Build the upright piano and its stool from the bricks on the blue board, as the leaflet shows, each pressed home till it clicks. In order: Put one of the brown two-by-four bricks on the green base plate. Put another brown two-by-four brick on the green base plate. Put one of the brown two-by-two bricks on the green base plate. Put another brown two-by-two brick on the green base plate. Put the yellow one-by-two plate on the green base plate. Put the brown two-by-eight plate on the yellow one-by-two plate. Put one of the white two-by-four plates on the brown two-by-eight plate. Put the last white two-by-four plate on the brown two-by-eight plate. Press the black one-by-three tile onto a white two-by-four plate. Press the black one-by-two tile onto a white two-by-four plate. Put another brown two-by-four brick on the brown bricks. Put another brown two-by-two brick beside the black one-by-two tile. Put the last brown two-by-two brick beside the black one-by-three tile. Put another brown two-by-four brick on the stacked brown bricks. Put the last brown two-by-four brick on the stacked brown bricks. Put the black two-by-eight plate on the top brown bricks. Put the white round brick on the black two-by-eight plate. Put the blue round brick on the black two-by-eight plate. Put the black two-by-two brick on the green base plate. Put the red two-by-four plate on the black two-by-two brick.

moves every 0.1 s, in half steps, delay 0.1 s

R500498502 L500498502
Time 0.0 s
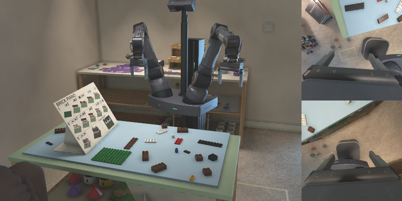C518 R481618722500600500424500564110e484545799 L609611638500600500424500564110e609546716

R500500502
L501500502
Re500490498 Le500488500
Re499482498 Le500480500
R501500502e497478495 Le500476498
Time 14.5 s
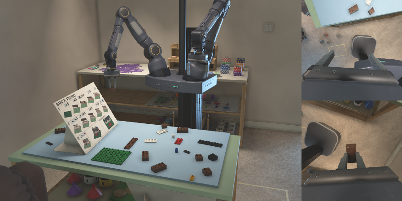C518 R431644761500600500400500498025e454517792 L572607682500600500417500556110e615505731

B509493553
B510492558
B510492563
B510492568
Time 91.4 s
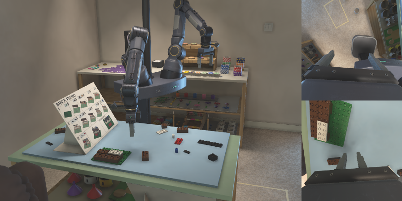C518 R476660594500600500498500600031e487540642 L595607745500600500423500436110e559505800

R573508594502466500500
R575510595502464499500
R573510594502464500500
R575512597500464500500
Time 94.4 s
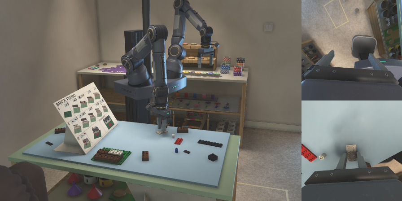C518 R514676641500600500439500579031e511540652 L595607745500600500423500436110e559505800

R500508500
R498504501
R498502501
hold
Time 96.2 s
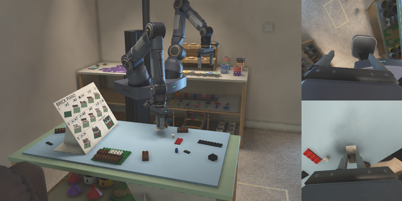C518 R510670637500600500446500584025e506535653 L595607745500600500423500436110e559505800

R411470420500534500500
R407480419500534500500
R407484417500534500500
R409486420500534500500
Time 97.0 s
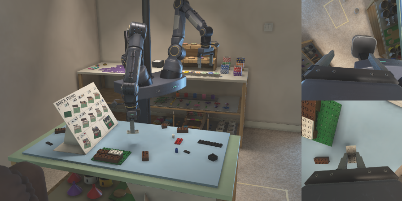C518 R471661602500600500493500600025e483537643 L595607745500600500423500436110e559505800

R409490420498534500500
R409494420498534500500
R412500423500532500500
R426516434500528502500
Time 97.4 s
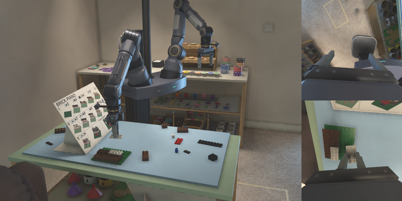C518 R451659584501600501519499598025e475547636 L595607745500600500423500436110e559505800

R443530449498522501500
R468536471498512500500
R490530491498504500500
R500518500
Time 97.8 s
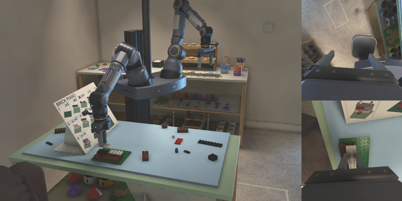C518 R439663573500600501534499594025e467562630 L595607745500600500423500436110e559505800

hold
hold
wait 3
R501496502
hold
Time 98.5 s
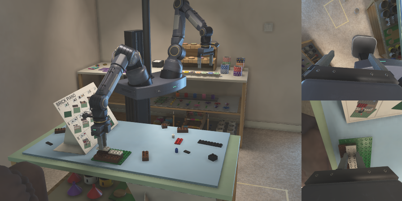C518 R439667572500600500535499594025e467564630 L595607745500600500423500436110e559505800

hold
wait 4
R501504504
R501510506
R501510504
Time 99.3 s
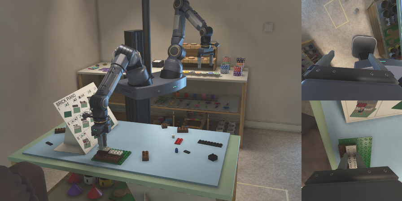C518 R439668573500600501535499594025e467564630 L595607745500600500423500436110e559505800

R500506502
R502504500
R502502500
R502502500
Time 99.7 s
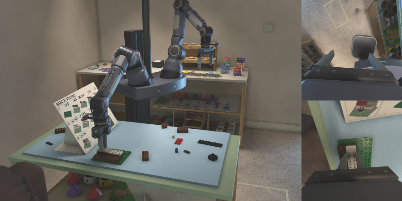C518 R439669573500600500535499594025e467565630 L595607745500600500423500436110e559505800

hold
hold
R500512502
R501522502
R501528502
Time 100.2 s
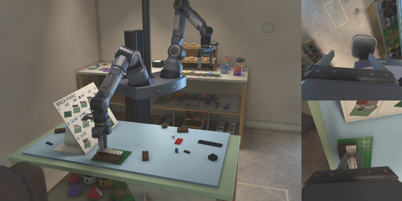C518 R439670573500600500535500594025e467566630 L595607746500600500423500436110e559505800

R500532502
hold
hold
hold
R501512502500500500510
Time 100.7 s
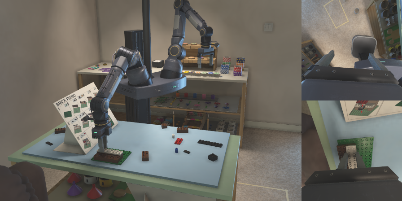C518 R439671573500600500535500594025e467567629 L595607746500600500423500436110e560505800

R501500504500500500506
R501498504
hold
R500496502
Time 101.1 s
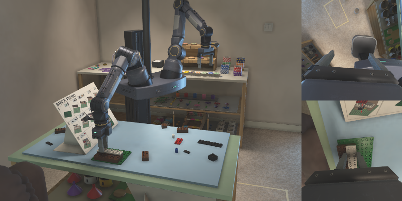C518 R440671573500600500535500594032e467566629 L595607745500600500423500436110e559505800

hold
hold
hold
R497472503500494500500
R493444504500486500500
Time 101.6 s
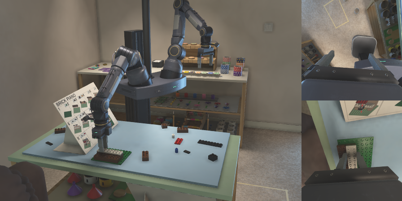C518 R439670573500600500535500594031e467566629 L595607745500600500423500436110e559505800

R481412512500470500500
R468394521500452500500
R457388524500444500500
R448386528500442500500
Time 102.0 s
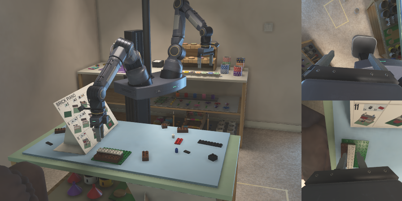C518 R435654575500600500514500599031e465553634 L595607745500600500423500436110e559505800

R442392533500442500500
R438394534500442500500
R434396535502440500500
R433398537502440500500
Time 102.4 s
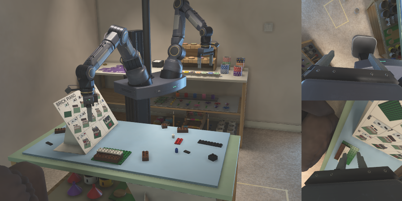C518 R425633580500600500476500597031e457538643 L595607745500600500423500436110e559505800

R428408540500442500500
R419414544500442500500
R407430549500442500500
R400448554500442500500
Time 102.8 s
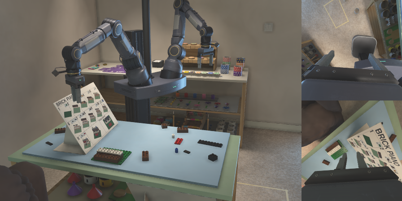C518 R407610589500600500432500574031e449530652 L595607745500600500423500436110e559505800

R395474557500442500500
R393498556500442500500
R393524558500440500500
R403548552500442500500
